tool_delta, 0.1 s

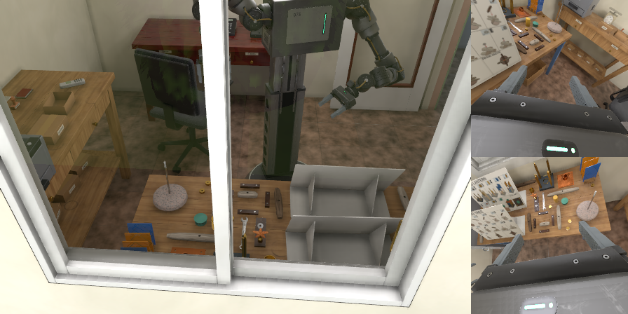R -94 838 1526, 8 73 -68, -100 10 -2, 110. L 411 1048 1605, -82 44 -37, -45 -10 89, 85. Base. Camera 1323, -1 64 77, 100 1 0

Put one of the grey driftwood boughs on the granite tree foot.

R500500500 L480465511512486493494 B500500500
